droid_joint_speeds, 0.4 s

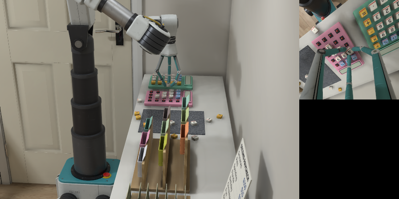R joints 58 17 -98 112 55 -87 70, 382 82 65, 0 1 -100, 88 48 0, 22, tips 0 -17 200, 15 9 199, -16 9 199. Torso joints 487. Base. Camera 465 -1842 853, -8 91 -41, 100 9 0

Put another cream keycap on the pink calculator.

[-0.08, 0.01, -0.01, -0.01, -0.09, 0.02, 0.23, 0.96, 0.000, 0.000, 0.000, 0.000, 0.000, 0.000, 0.000, 0.000, 0.000, 0.001, 0.000, 0.000, 0.000]
